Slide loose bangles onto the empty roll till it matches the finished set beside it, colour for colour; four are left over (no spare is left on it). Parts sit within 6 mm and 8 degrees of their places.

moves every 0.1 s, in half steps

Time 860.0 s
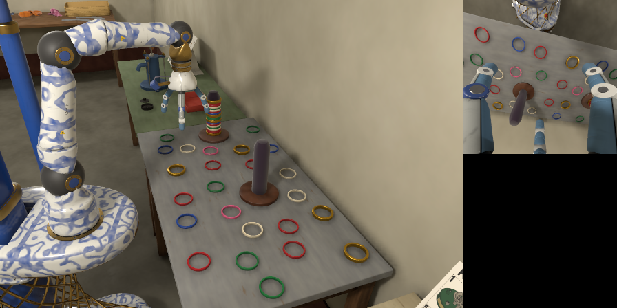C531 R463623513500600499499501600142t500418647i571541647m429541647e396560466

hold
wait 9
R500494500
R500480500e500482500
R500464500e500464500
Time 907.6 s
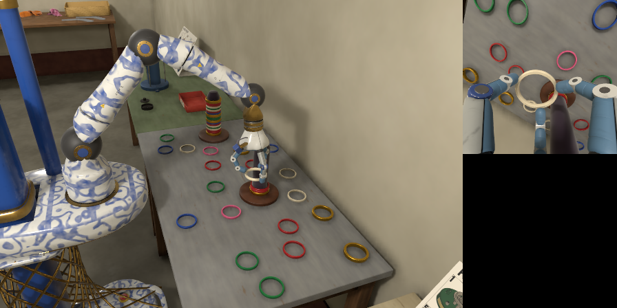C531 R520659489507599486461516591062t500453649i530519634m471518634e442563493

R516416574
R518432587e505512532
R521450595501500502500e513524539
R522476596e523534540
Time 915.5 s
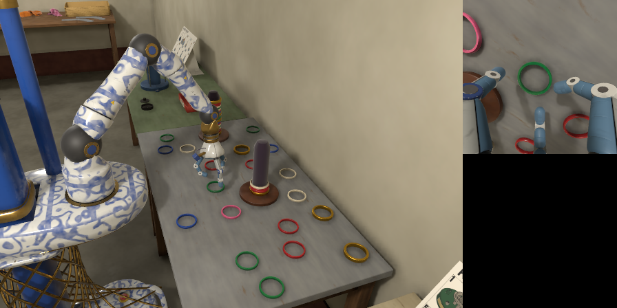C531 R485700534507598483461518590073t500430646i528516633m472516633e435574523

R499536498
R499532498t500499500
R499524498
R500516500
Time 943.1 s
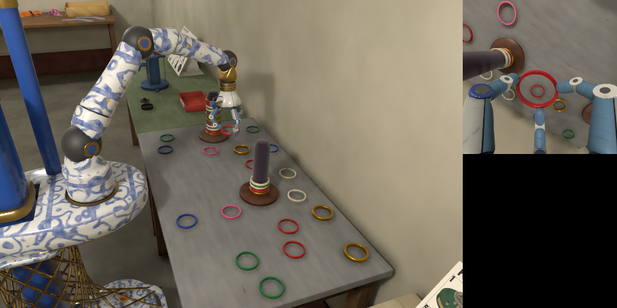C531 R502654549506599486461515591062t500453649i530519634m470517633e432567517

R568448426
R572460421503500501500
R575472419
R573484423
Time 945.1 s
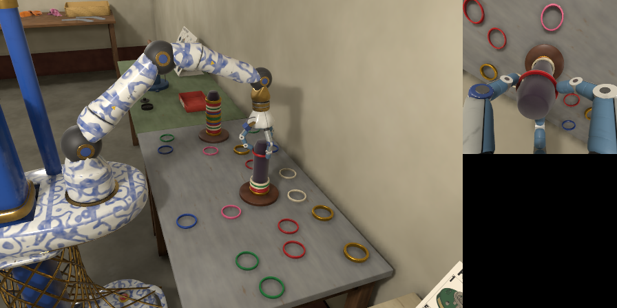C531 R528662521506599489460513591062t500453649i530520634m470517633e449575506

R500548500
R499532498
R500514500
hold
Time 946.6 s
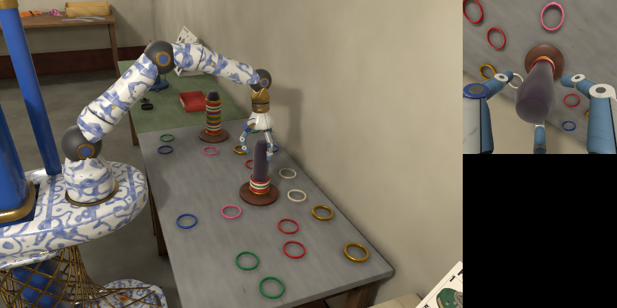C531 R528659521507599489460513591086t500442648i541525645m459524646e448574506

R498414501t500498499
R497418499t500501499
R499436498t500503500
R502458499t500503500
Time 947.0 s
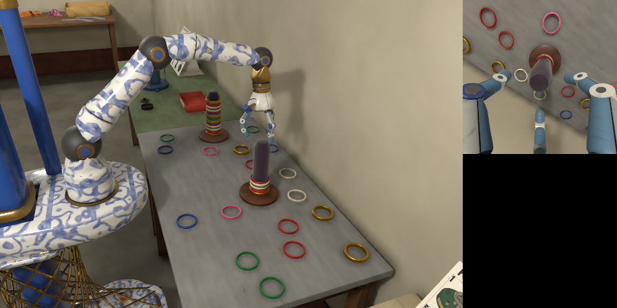C531 R528643521507599489461513591092t500441647i545526647m455526647e446571504

R500480500t500504500
R500494500t500504500
Rt500504500
Rt500503500
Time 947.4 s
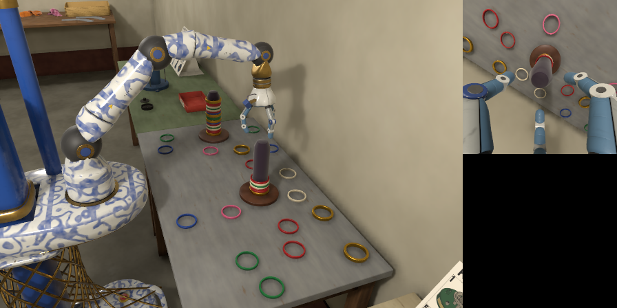C531 R528640521506599489461513591089t500447647i545526647m455526647e446571504

hold
hold
R473504502500502500500t500504500i495497500m504497500
R445510502t500510499i491494497m509495497
R421518495499504498500t500511495i490494494m510494494
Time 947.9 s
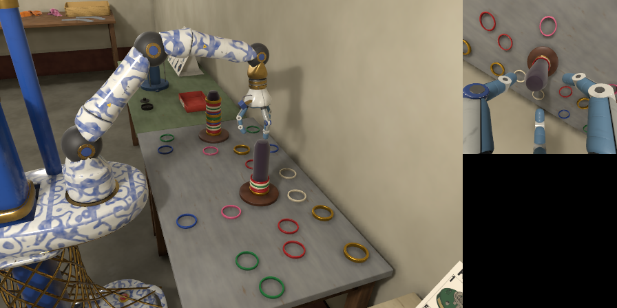C531 R522641521506599489461513591079t500452647i541524646m459524646e442567503

R411532483497506499500t500511491i490494490m510494490e431450494
R409544472498508501500t500511489i494497493m508496491
R412552468498508501500t500506494i496498494
R418558462497508502500i497498495m503498495
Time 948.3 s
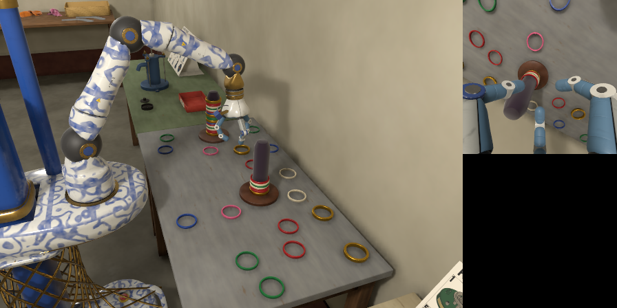C531 R504650516507599488466514593053t500466636i530518636m471517636e428557500

R422562458497506502500
R425564456497506502500t500500499
R428566452498508501500t500502497
R432568452498508501500t500502499i498499499m502499499
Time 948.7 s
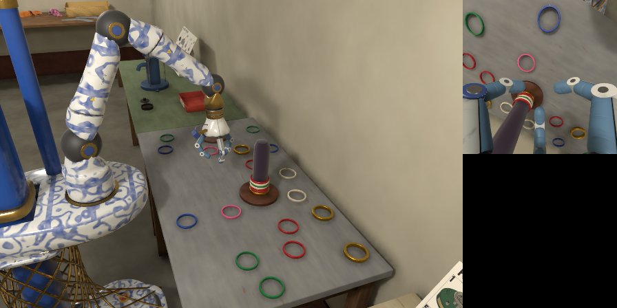C531 R488664507506599486471515594049t500466634i528516633m472516632e421553497

R437570451498506501500t500503501i494496497m506497497
R438572450497506502500t500500499i501500500m500501500
R440574449497508502500t500500498i502501501m498501501
R443576450497508499500
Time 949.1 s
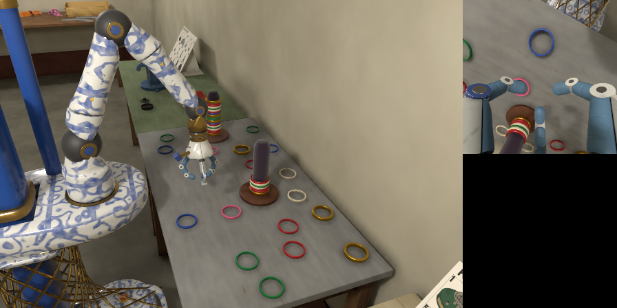C531 R474679496504599484475517595046t500468633i527515632m474515632e422553497

R447576450497508499500
R453572456498506501500
R462564462498506501500
R476548475
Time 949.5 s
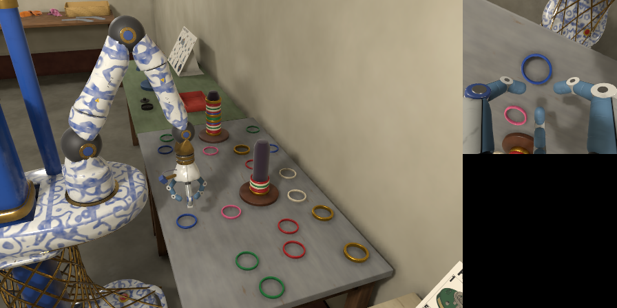C531 R464695487504598483480518596047t500468633i528516633m473516632e430558500

R487532486
R494516494
hold
hold
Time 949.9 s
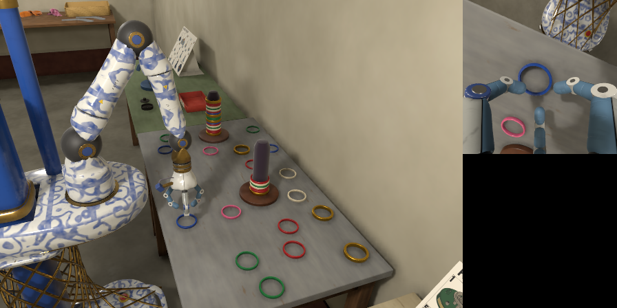C531 R462699485503598482480518596047t500468633i528516633m473516632e434560501

hold
Rt500476509
hold
Rt500479507
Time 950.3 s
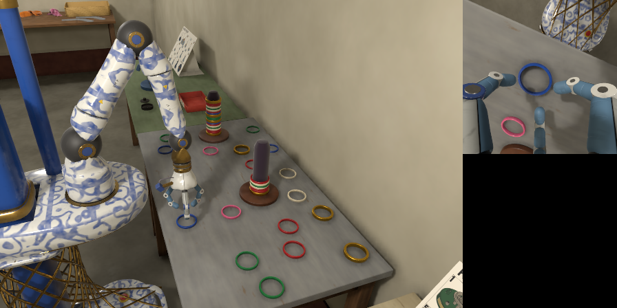C531 R462699485504598482480518596061t500447641i528516633m473516632e434560501

Rt500490503
Rt500494502
Rt500495502
Rt500494502
Rt500492502
hold
Rt500497501
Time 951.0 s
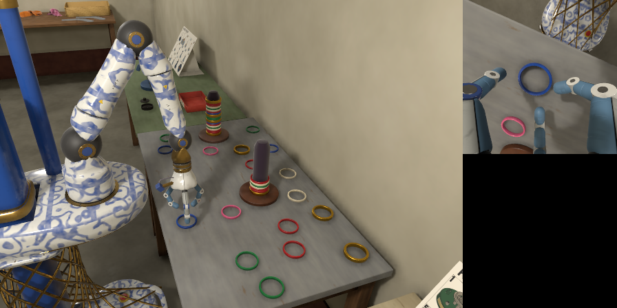C531 R462699485503598482480518596072t500431646i528516633m473516632e434560501

hold
hold
R500516500
R500532500t500499500
R503536501
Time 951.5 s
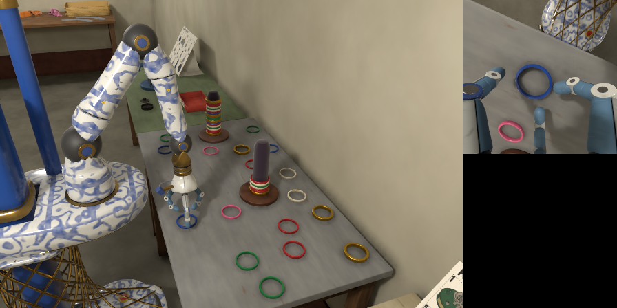C531 R462703485503598482480518596073t500430647i528516633m473516632e437563502

R501532502
R500524500
R500516500
hold
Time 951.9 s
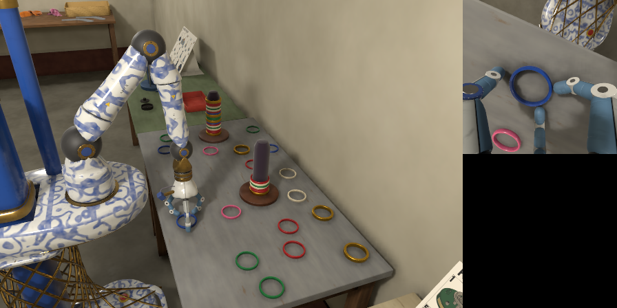C531 R462708485503598482480518596073t500430647i528516633m473516632e442567504

hold
hold
Rt500516502
hold
Rt500516501
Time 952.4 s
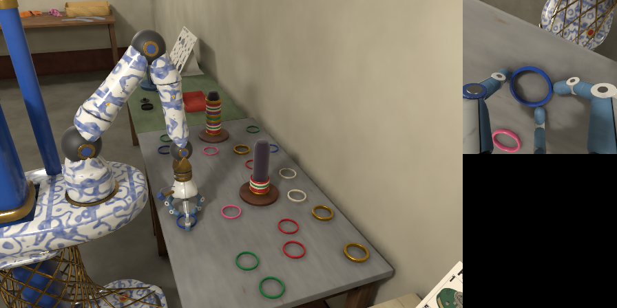C531 R462708485503598482480518596065t500442648i528516633m473516632e442567504

Rt500516500
Rt500516499
Rt500515499
Ri498498499m501499500
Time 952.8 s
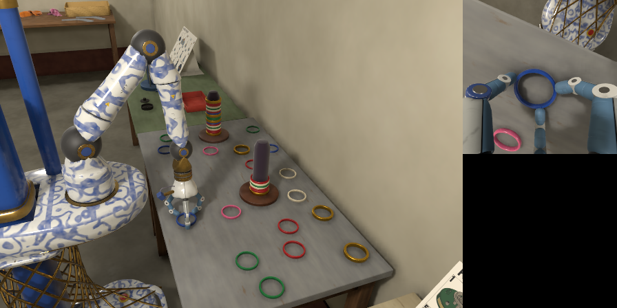C531 R462707485504598482480518596062t500450648i529518633m472517632e441567504

Rt500511500
Rm502498500
Ri497497499
hold
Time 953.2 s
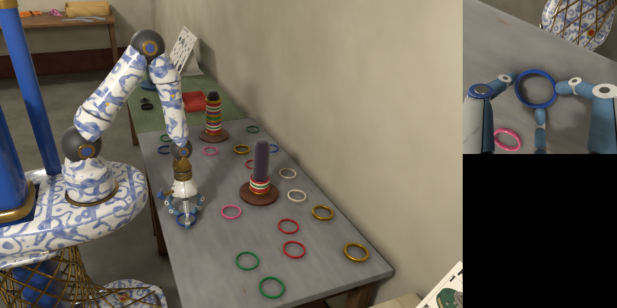C531 R462707485504598482480519596062t500450649i529518633m472517633e441567505

hold
R504484502
R511462507
R524438514503496501500e452460482
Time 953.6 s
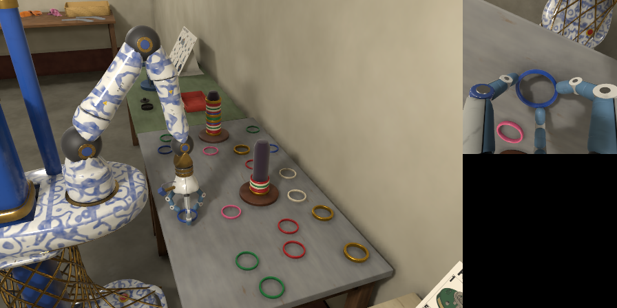C531 R464702486504598482480518596061t500453649i530519634m471517633e438564503

R534422519503494501500t500508499e441456479
R543416526501494502500e444460475
R551414528500494500500i495496498e453468474
R557414529500494500500m504498499e465476479
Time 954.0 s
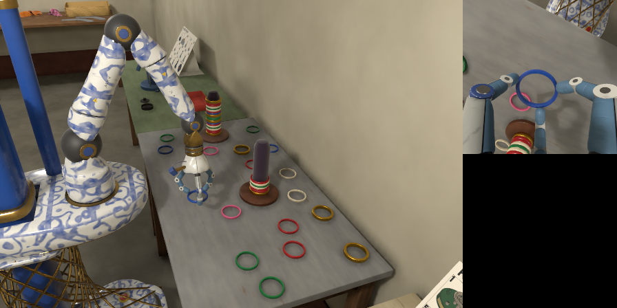C531 R474684491504599483476517595061t500453649i530519634m471518634e427556498

R559416533501494502500
R561420534503492501500
R561422534502492499500
R562424535500494500500
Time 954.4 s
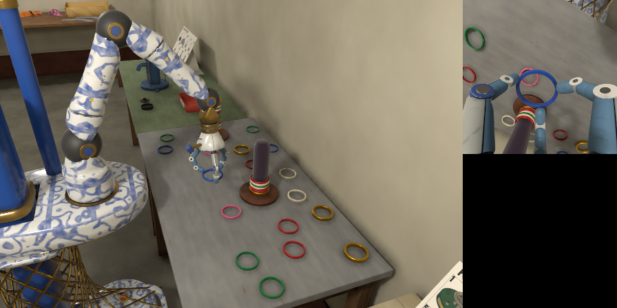C531 R487667498505599485471516594061t500453649i530519634m471518634e423553495

R566426538500494500500
R569430538503494501500
R571432537503492501500
R573438538
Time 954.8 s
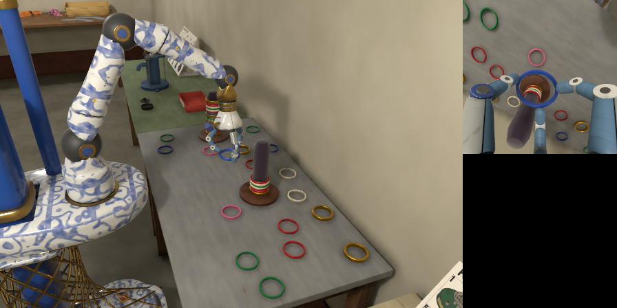C531 R501653506505599486466515593061t500453649i530519634m471518634e426555496

R576444543500494500500
R582452545502492499500
R583460546502492499500
R578478542502494499500
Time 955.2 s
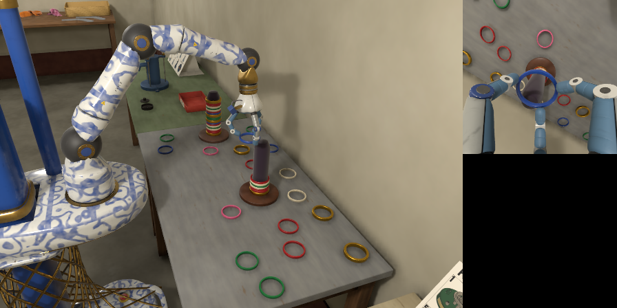C531 R518643516505599486462514591061t500453649i530519634m471518634e437562501

R569496538502496499500
R550506526
R531510517502498499500
R514506508
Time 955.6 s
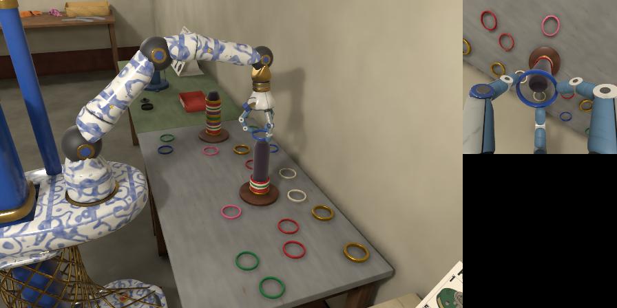C531 R527644521505599487460514591061t500453649i530519634m471518634e447571504

hold
hold
hold
hold
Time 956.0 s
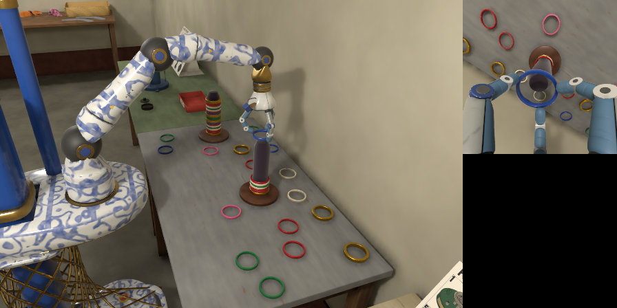C531 R528644521506599487460514591061t500453649i530519634m471518634e447572504

R502516499e501504509
R502534499
R502542499503500501500
R500542500
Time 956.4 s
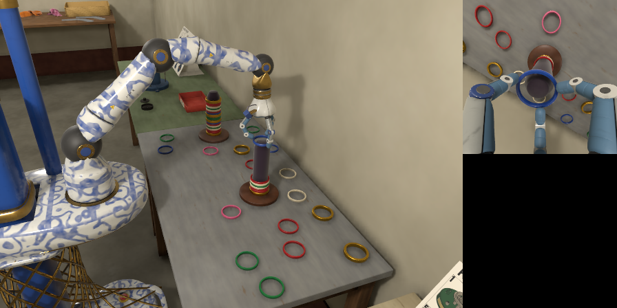C531 R528651521505599488460513591061t500453649i530519634m471518634e448573505

R500544500
R500548500
R500556500
R500560500
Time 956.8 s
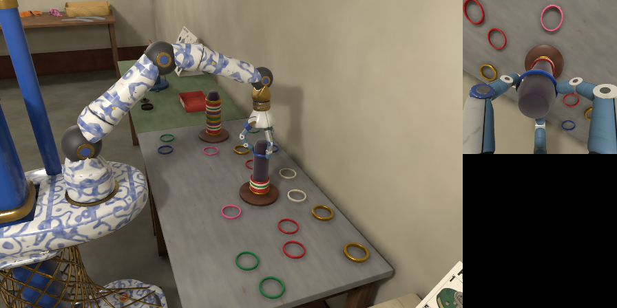C531 R528662521505599489460513591061t500453649i530519634m471518634e449575506

R500550500
R500532500
hold
R500504500
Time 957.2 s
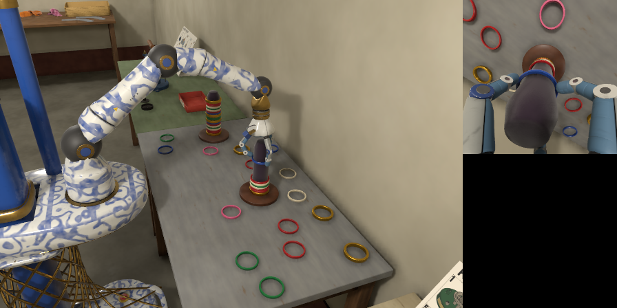C531 R528668521505599489460513591061t500453649i530519634m471518634e451577507

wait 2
R500498500t500506499i496497498m503498499
R500496500t500502500i499499500m501499500
R500494500t500499500i500500501m500500501
R500488500t500498500i501501502m499501502
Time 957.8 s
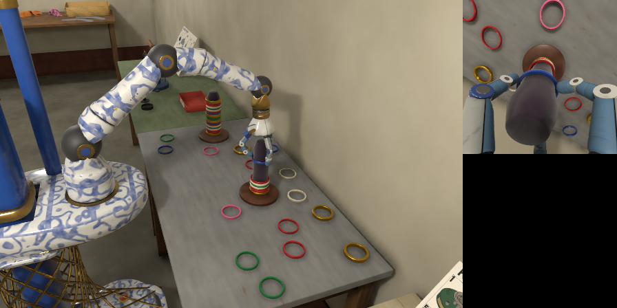C531 R528667521505599489460513591063t500452649i530520634m471518635e451577507

R500476500i502501503m498501503
R499460498t500493500i505502507m494503507
R499434498t500489499i509503511m491505511
R499412498t500490498i512505508m488506508
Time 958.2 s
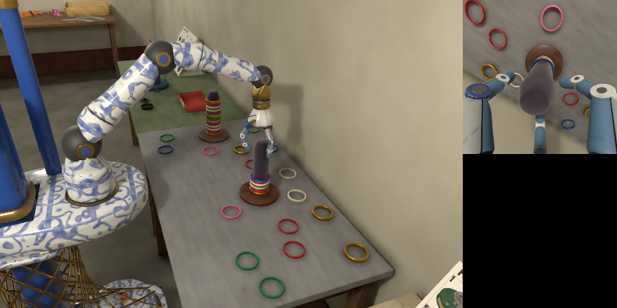C531 R528656521506599489460513591081t500443649i538523644m462523644e449575506

R497402499t500494498m491505504
R494404497i505502501m495502501
R481426495t500500499
R469452490t500502499
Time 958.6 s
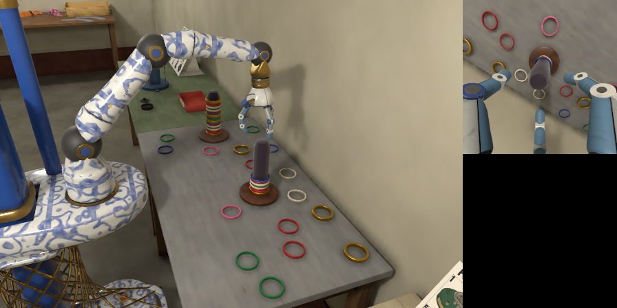C531 R525639520506599489460512591092t500440647i545526646m455526646e445569503

R471476489t500503499
R479490492t500504500e479484500
R489498497t500504500
R496498500t500504500
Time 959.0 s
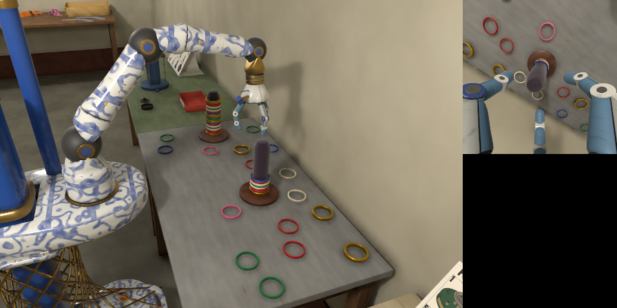C531 R521637519506599489461513591089t500445646i545526646m455526646e440565502

Rt500504500
hold
hold
B504500500
B511500500
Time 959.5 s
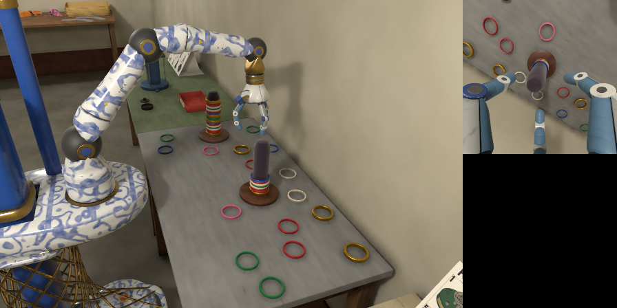C531 R522636519506599489460513591087t500448646i545526646m455526646e441565502

B519500500
B525500500
B531501500
B536501500
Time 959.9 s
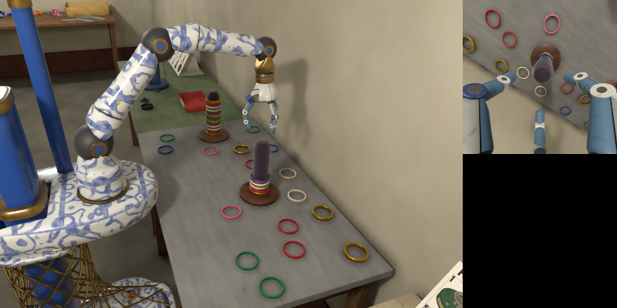C531 R531636522506599489460513591087t500448646i545526646m455526646e450565506

B540500500
B541500500
B541500500
B539501500
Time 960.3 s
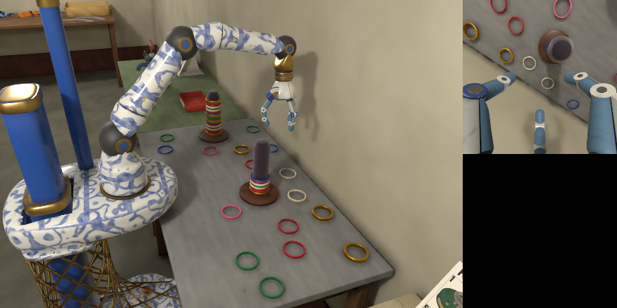C531 R547637528505599489460513591087t500448646i545526646m455526646e466565511

B537501500
B532500500
B527500500
B520500500
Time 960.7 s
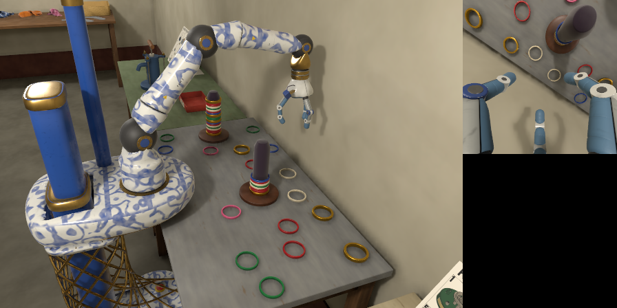C531 R561637533505599489460513591087t500448646i545526646m455526646e480565516

B512500500
hold
hold
hold
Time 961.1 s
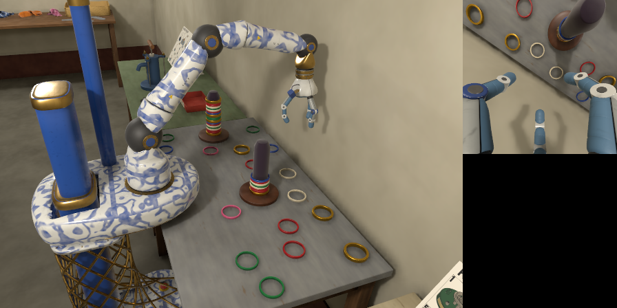C531 R563636533505599489460513591087t500448646i545526646m455526646e482565517

hold
hold
hold
R484504521t500503500i497498500m503498500
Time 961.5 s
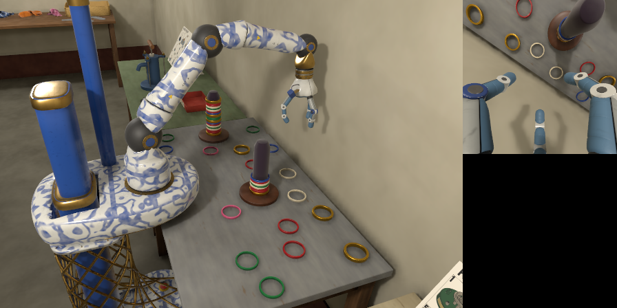C531 R563637534505599489460513591087t500448646i545526646m455526646e482565517

R468510544t500509499i492495499m508495498
R453518567t500512495i489494495m511494494
R447530575497500499500t500512491i490494491m510494491
R443542577t500511489i490494488m508496491
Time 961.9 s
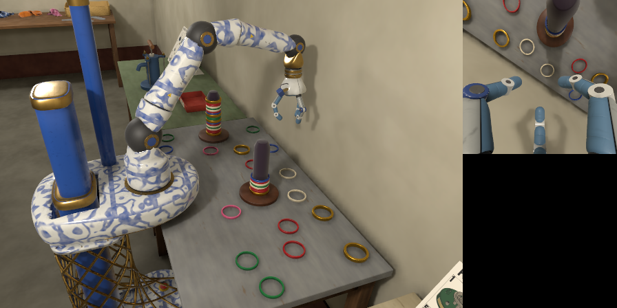C531 R555641546506599488460513591062t500461641i534520641m467519641e477564521

R444548579t500505494i496498494
R445552576i497498495m503498495
R447556575498500501500i499499498
R448558574t500500499m501499498
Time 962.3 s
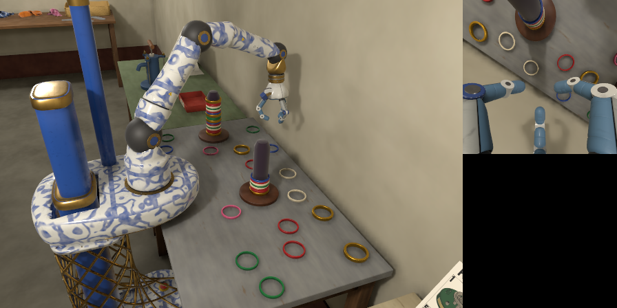C531 R543652562506599487460515591050t500466636i528516633m472516633e474565528

R449560572499500498500t500502497
R449562572499500498500t500502500i496498498m504498498e483524547
R448564570t500500501i500500499m500500499e485530550
R450566569t500501499i501501500m499500500
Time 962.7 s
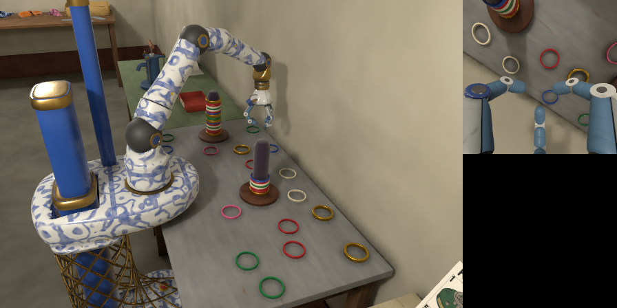C531 R532665577507599485461516590046t500467635i526515632m474515632e471571538

R453568567500500500500i502501501
R453570567
R453572567499500498500
R454572564
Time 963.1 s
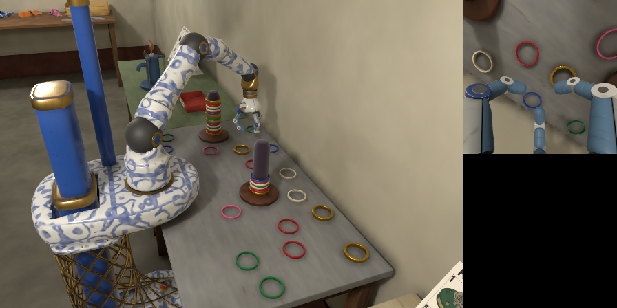C531 R522680591507598484461517590047t500468633i528516632m472515632e469579548

R456572560500500500500
R462570554500500500500
R468564544500500500500
R479548528500500500500
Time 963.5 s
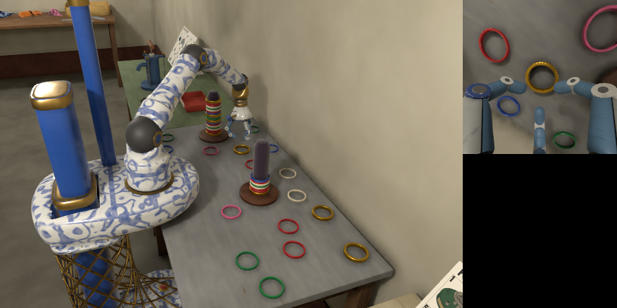C531 R514695603507598483461518590047t500468633i528516633m472515632e467591557

R490532515
R496514505
R498504501
R500498500
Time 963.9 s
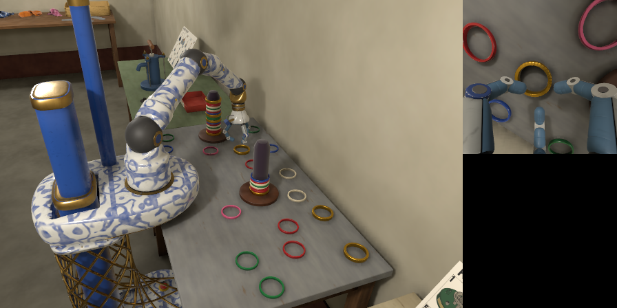C531 R512699605507598483461518590047t500468633i528516633m472515632e467594559

hold
Rt500490505
Rt500477509
Rt500478509
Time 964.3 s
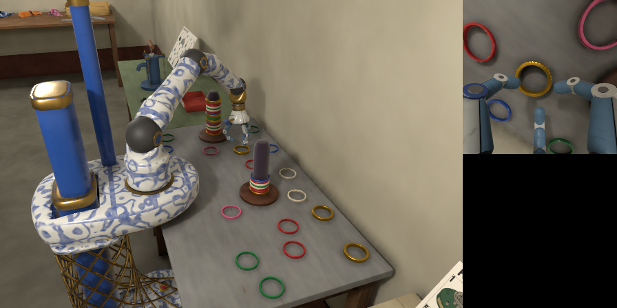C531 R512699605507598483461518590058t500452640i528516633m472515632e467594559

Rt500480506
Rt500483504
Rt500487503
Rt500489502
Rt500492501
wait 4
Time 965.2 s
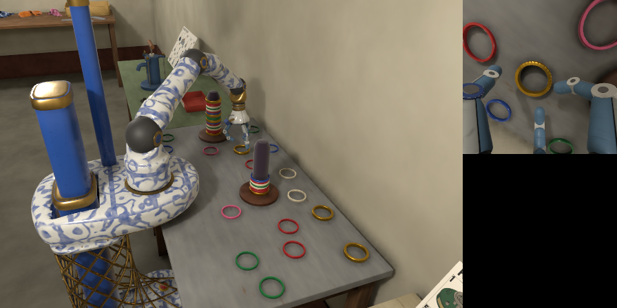C531 R512699605507598483461518590076t500425647i528516633m472515632e467594559

Rt500499500
R500502500t500496500
R500516500
R500530500
R500536500
